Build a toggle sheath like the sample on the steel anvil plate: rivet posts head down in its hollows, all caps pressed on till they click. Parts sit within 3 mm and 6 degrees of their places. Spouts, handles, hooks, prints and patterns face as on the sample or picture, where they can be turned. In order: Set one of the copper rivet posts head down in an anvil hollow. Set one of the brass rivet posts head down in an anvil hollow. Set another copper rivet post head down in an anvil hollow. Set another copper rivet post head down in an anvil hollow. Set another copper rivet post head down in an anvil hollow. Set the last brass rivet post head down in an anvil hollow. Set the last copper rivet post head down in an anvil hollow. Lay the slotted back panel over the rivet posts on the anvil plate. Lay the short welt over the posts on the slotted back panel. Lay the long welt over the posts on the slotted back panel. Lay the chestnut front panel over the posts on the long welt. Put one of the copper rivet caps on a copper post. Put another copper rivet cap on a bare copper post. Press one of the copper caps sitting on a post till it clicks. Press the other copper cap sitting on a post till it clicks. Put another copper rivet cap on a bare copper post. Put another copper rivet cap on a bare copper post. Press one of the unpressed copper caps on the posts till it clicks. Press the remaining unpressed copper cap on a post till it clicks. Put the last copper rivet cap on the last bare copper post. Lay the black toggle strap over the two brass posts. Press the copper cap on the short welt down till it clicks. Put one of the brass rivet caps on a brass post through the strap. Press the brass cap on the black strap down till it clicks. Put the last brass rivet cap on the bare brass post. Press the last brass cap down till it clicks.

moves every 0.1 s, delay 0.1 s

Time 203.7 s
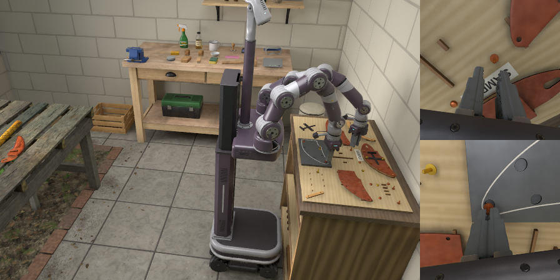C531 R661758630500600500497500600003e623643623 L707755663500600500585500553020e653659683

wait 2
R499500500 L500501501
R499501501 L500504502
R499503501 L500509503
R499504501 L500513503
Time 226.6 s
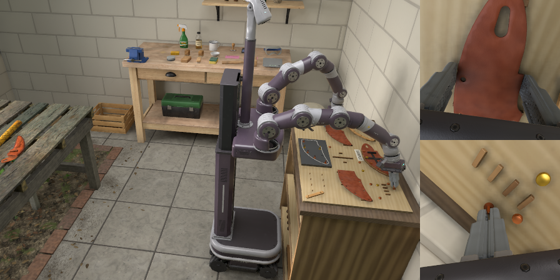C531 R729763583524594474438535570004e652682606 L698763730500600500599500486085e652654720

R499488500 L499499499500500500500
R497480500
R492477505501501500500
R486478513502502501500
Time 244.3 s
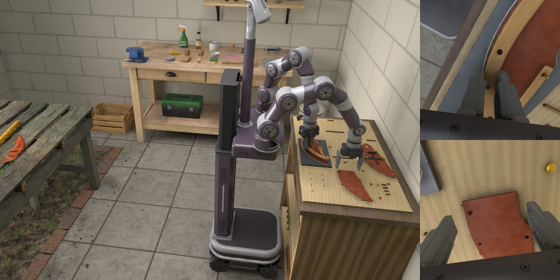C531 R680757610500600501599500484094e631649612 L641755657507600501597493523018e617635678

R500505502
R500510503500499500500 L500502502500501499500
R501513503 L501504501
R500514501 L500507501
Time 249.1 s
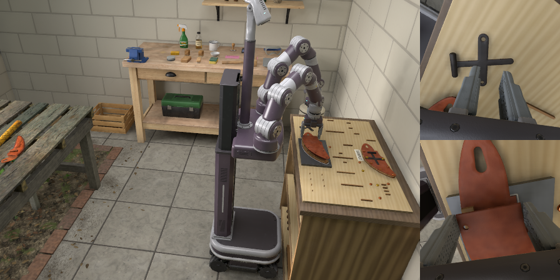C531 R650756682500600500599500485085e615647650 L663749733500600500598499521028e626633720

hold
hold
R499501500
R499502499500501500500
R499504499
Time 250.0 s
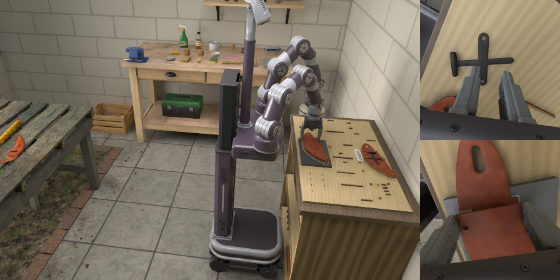C531 R650759682500600500599500483085e616649651 L663749732500600500598499521028e626633720

R499503499
hold
hold
R499500500
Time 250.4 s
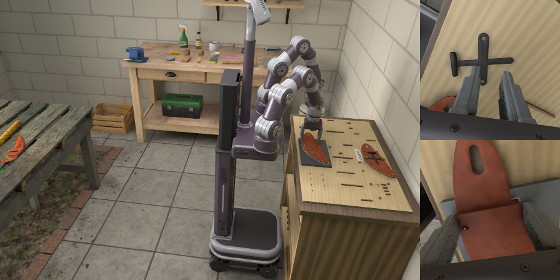C531 R650761682500600500599500483085e617650651 L663749732500600500598499521028e626633720

hold
R499500499500500500510
hold
hold
hold
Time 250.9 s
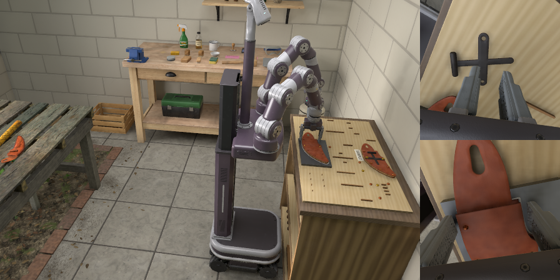C531 R650761682499600500599501483094e617651652 L663749732500600500598499521028e626633720

hold
R499499500
R499498500
R499495499
R499491498
R501487494
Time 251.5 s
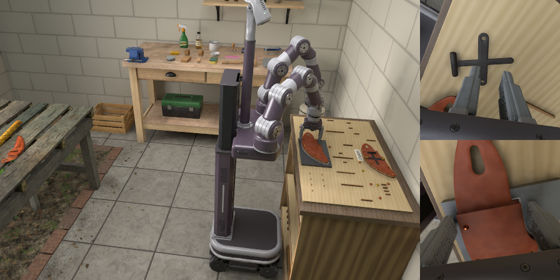C531 R650760682499600500599500483094e617650651 L663749732500600500598499521028e626633720

R505484486499499500460
R511486473499497499460
R517491461498495499460 L500499498500499500494
R521496451498493499460 L501500493500497500500
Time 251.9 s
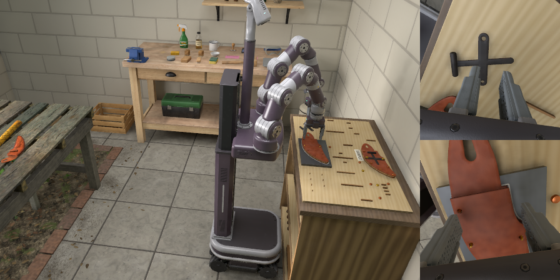C531 R653755676500600499599500485064e616646647 L663749732500600500598499521028e626633720

R523500445497493499468 L503501486500495500500
R524501443497493499500 L506502474500490500500
R524502443496493499500 L509504461500484500500
R524502443496493499500 L512505452500480500500
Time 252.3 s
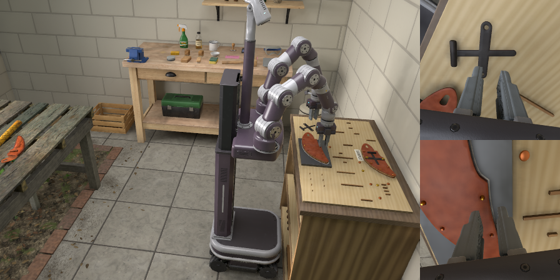C531 R663754655501600497600499495022e620645636 L665750726500600500596500530022e628634717

R525502442496492499500 L513506446499478500500
R524501442497492499500 L514506443499477499500
R524501443497493499500 L514506443499477499500
R524501443496493499500 L514506443499477500500
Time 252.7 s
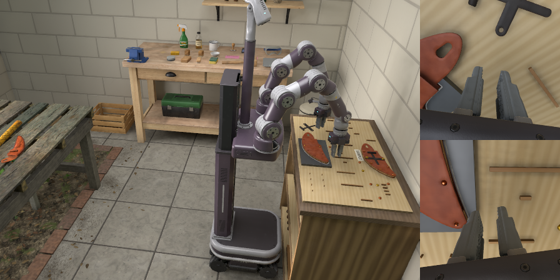C531 R672755634502600494600498505022e626646625 L670752708500600501584500554022e633637705

R524501443496493499500 L513506444499478500500
R525502443496493499500 L512506448499479500500
R525502443496493499500 L511505455498482499500
R524501443496493499500 L508504468498487499500
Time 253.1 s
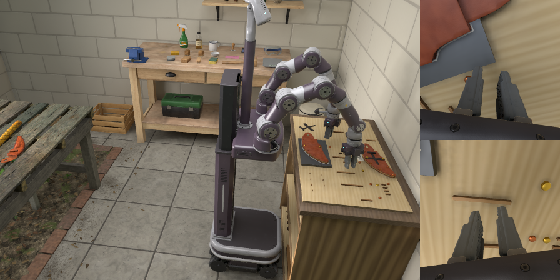C531 R684756607504599490599498517022e632650614 L677755682500600502559499580022e638642692

R524500443496492499500 L504502481499492500500
R524501444496492499500 L501500491499496500500
R524501444496493499500
R522501448496494500500
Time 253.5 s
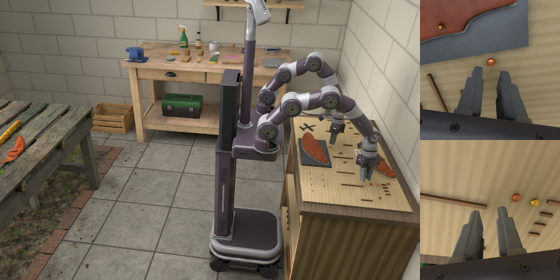C531 R695757583506599487596498528022e637657602 L680757672500600501548499588022e640645687

R520501454496494500500
R514500467
R509500480498497499500
R504499491
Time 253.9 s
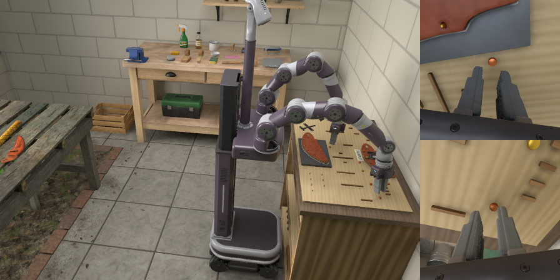C531 R702758565506598484594500535022e642666593 L680757672500600500548500588022e639645687

hold
hold
hold
hold
hold
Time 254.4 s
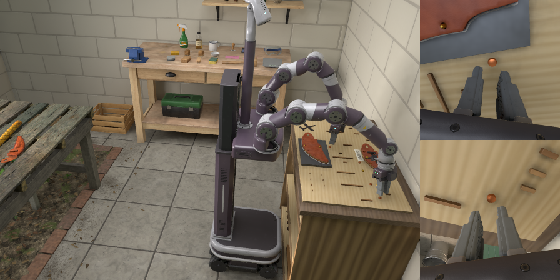C531 R704758562507598483593500537022e642667592 L680756672500600500548500588022e639645687

R499499502
L500500502
R499499502
hold
hold
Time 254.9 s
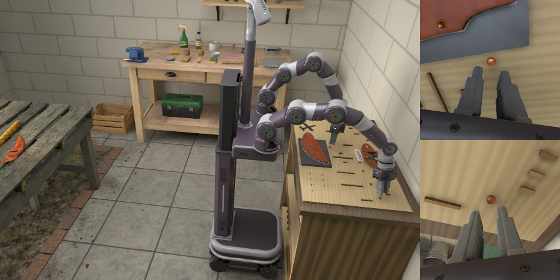C531 R704758562507598482593500537022e642667592 L680757672500600500548500588022e640645688

hold
R500501501 L498502501
R501504502 L498506501500499500500
R502510501 L498511502
R502514500 L498515502
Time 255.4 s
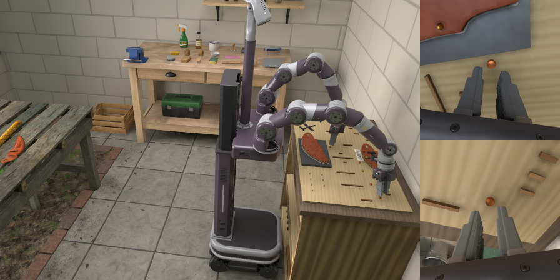C531 R705759563507598483593500537022e643668592 L680759672500600500547500588022e640645687

R501515499 L499515501
R500511499 L499511501
R499507499 L499506501
L499502501
